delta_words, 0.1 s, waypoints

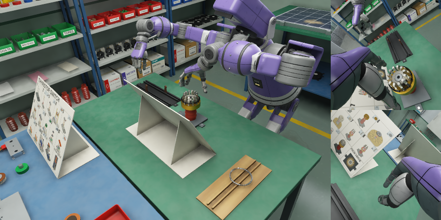R -163 592 1213, 1 100 0, -42 0 -91, 11, tips 15 29 124, 15 66 126, 7 44 74, -10 40 66. L 92 583 989, -1 100 0, 72 1 -69, 95, tips 15 8 124, 21 -100 126, 4 -104 126, -13 -104 122. Base. Camera 794, -4 58 81, 100 7 0

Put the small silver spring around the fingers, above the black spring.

R right 0 tipaway 0 open 1t500500500i500500500m500500500r500500499 L right 23 down 12 near 62 ccw 1 tipright 1 open 1t500500500i500496499m500500500r500500500
